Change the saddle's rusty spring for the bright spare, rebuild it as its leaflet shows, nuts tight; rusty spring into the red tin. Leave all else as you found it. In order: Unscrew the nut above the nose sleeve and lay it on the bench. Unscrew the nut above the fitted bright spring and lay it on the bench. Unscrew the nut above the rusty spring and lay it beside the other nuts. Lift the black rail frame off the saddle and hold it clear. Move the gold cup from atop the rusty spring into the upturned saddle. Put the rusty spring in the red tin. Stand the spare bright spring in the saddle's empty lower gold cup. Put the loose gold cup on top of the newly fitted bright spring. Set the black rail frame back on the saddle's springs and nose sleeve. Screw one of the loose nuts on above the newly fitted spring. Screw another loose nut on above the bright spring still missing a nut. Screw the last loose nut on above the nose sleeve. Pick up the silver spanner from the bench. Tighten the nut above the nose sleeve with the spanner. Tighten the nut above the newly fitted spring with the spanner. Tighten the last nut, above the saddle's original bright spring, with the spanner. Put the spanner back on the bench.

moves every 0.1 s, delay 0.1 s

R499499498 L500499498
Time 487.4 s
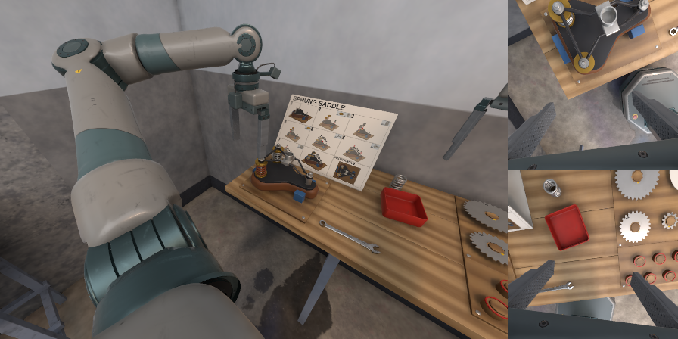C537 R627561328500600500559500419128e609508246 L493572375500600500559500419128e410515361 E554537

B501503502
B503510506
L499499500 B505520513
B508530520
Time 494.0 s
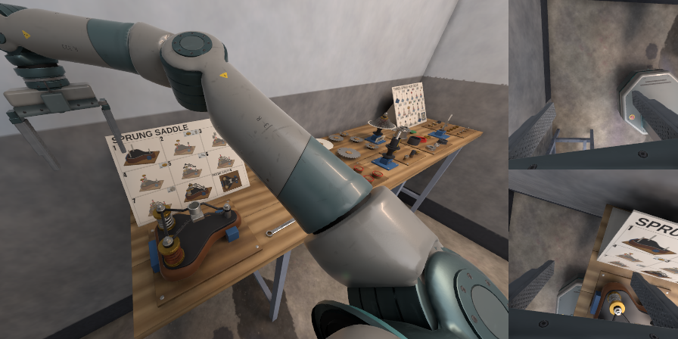C534 R393562352500600500579500562128e476509337 L351575211502600503575497566128e371524128 E462535

L501504490501498499500
L501506490501498498500e500518492
L502506491502499498500e500520492
L502507492502499498500e498522494
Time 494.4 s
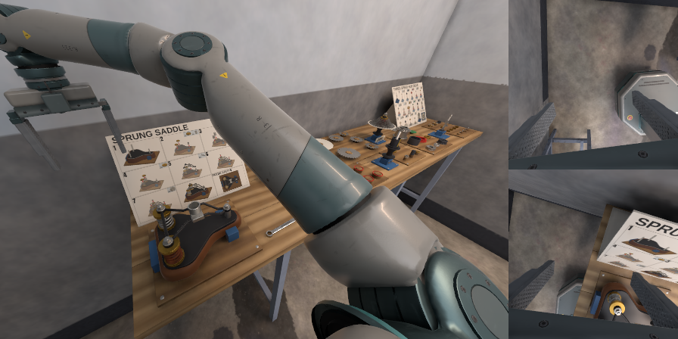C534 R393562352500600500579500562128e476510337 L350577208504600505574494567128e372529125 E462535

L503507493e498521495
L503507495501500498500e496522497
L503507496501500498500e495522499
L503507498502501498500e494524500
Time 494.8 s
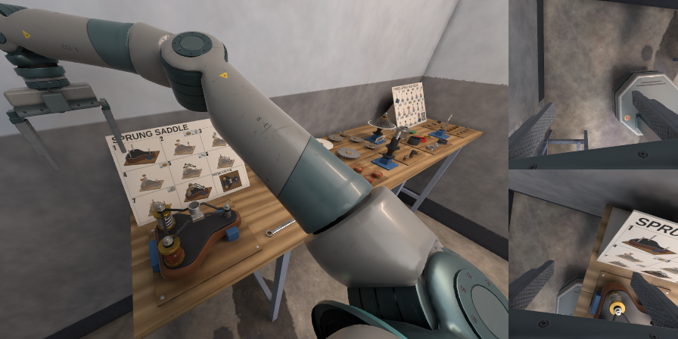C534 R393562352500600500579500562128e476509337 L351579206506600507573490567128e372535123 E462535

L503507499501501498500e493524501
L503507501501502498500e492523503
L503506502501502499500e491522506
L503506504501503499500e491521506
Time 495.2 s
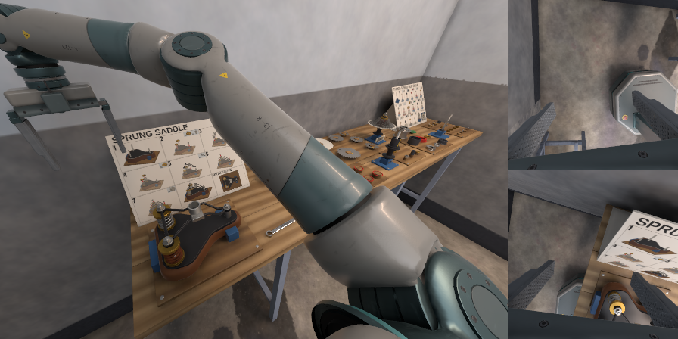C534 R393562352500600500579500562128e476509337 L351582206509599509574488566128e370542123 E462535

L504505505501503499500e490520508
L504504506500503499500e489518510
L503503507500503500500e488515512
L503502508500504500500e488513513
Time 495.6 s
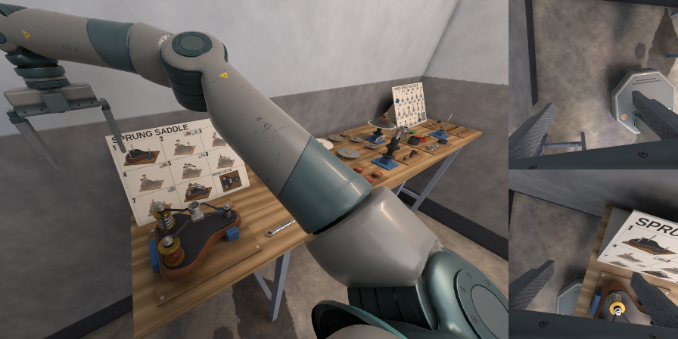C534 R393562352500600500579500562128e476509337 L352584208510599509576486564128e367548126 E462535

L502501509500504500500e488511513
L502500509499505501500e489509514
L502498508499504501500e489506513
L502497508499504502500e489505513
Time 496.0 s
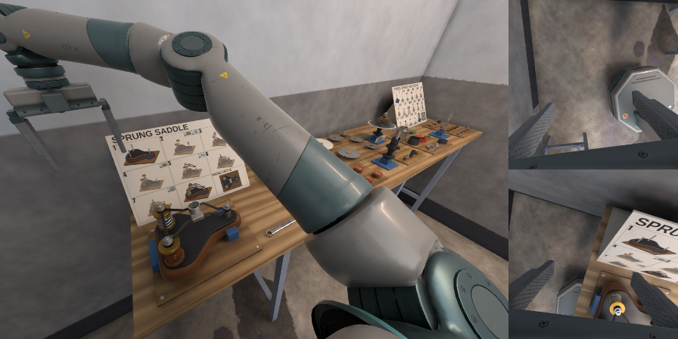C534 R393562352500600500579500562128e476509337 L352584210510599508579487560128e364551130 E462535

L502496508499504502500
L502496508499504502500
L501496508498504502500
L501494507498504502500e491500514
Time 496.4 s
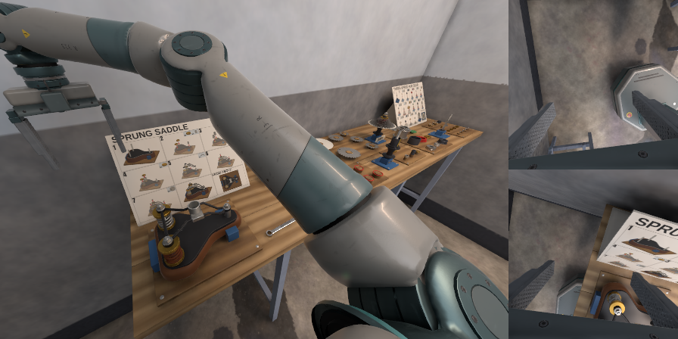C534 R393562352500600500579500562128e476509337 L352583213508599507582489556128e361552134 E462535

L501494507498504503500e492499514
Re497500499 L501493506498503503500e493495511
L501494505498503503500e494496511
L500492505498503503500e495495510
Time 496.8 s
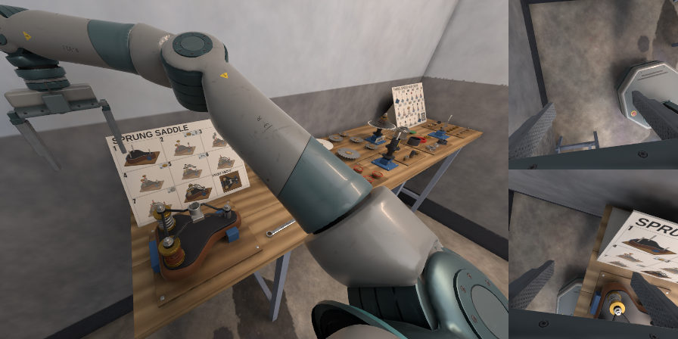C534 R393563352500600500579500562128e476510337 L352583215506600504584493553128e358552137 E462535

L500492504e495494510
L500493504499502502500e496495509
L500494503499502502500e497495508
L500494503499502503500e497496507
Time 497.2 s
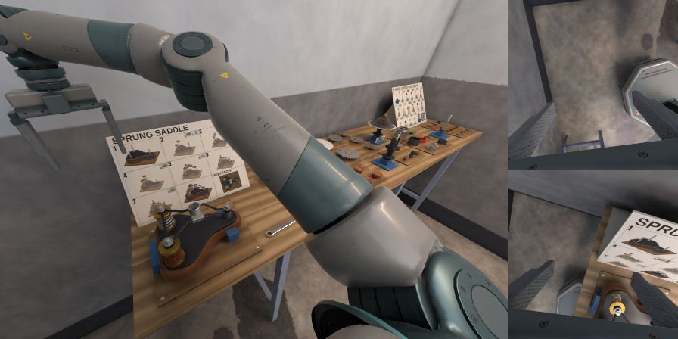C534 R393563352500600500579500562128e476509337 L352581217503600502586496551128e357551140 E462535

L501494502e498495506
L501495501499501502500
L501495500
L501496500499501501500
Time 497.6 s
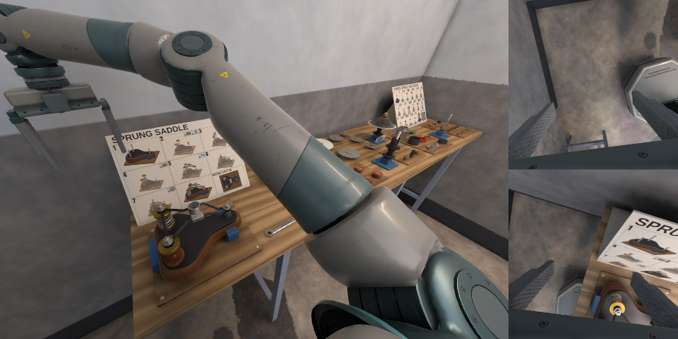C534 R393562352500600500579500562128e476509337 L351579217501600501587499549128e356549141 E462535

hold
hold
hold
hold
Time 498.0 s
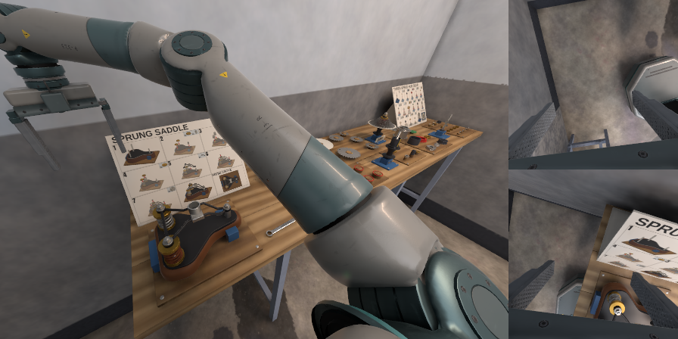C534 R393562352500600500579500562128e476509337 L351578217500600500587500549128e356548142 E462535

hold
L502498500
L503497500
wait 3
R503499500500501500460
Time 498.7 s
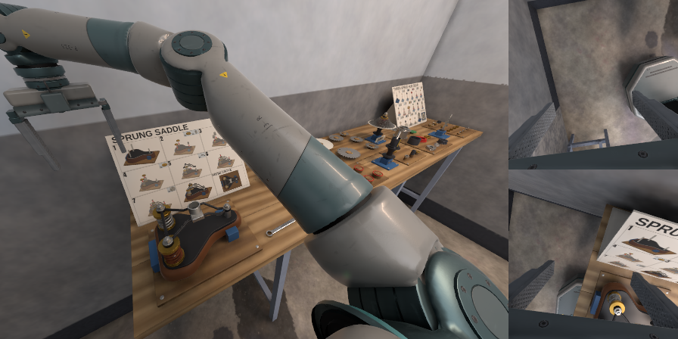C534 R393562352500600500579500562128e476509337 L352578217500600500587500549128e356548142 E462535

R506500499500506500460
R512502499500514500460
R522505498500529500460
R532508498500543500460
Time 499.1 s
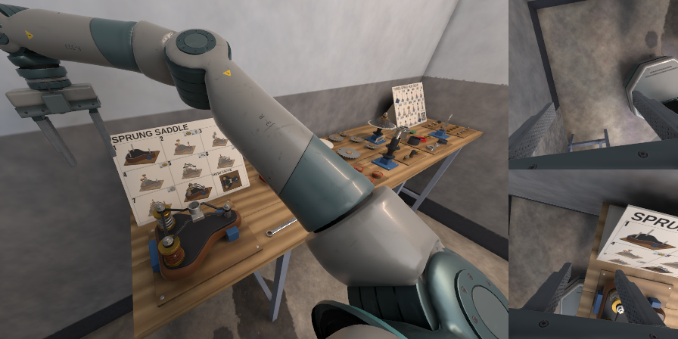C534 R397563352501600500589499545034e480508340 L352578217500600500587499549128e356548142 E462535

R539510497500554501478
R543512496500560501500e543481519
R545513496499563500500e544480515
R547513495499565500500e542478510
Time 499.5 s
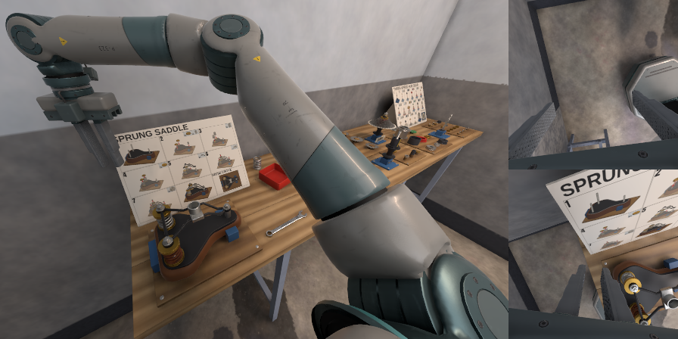C534 R409567351500600501599500488026e494501346 L352578217500600500587499549128e356548142 E462535

R547513496499566500500e541478507
R547513496499566500500e540477503
R547513496499567500500e538476500
R547513496499567500500e537476496
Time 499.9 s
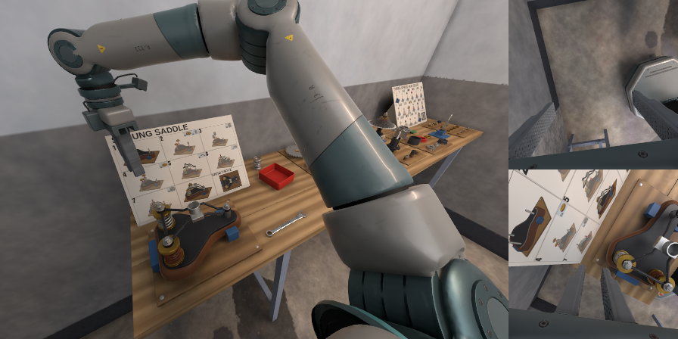C534 R424572349500600500564500423026e509493348 L352578217500600500587499549128e356548142 E462535

R547513496500567500500e535475493
R547514496500566500500e533475489
R547513496500566500500e531474486
R547513496499566500500e528474483
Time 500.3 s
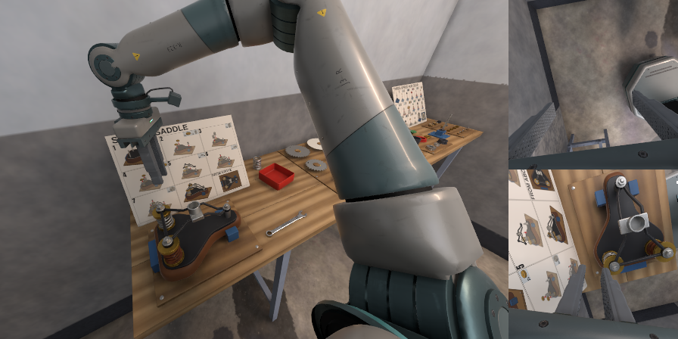C534 R439577348500600501492500400026e521484344 L352578217500600500587499549128e356548142 E462535

R547513496499567500500e526473479
R547513496500567500500e522473476
R547513496500566500500e520476477
R546513496500564500500e525485488
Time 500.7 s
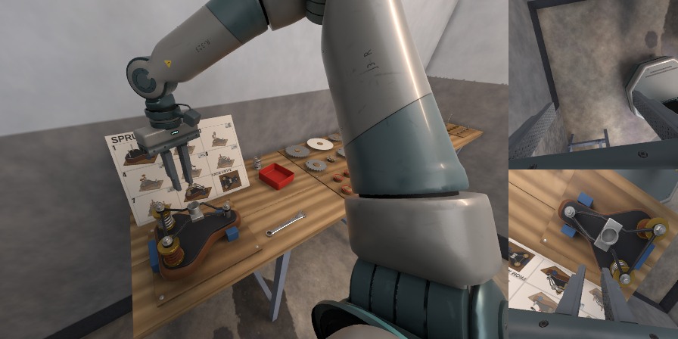C534 R455582347499600500419500441026e530475337 L351578217500600500587499549128e356548142 E462535

R545513497500564500500e531497501
R545513497500563500500e537507512
R544513497500562499500e538512515
R542512497499559500500e538514516
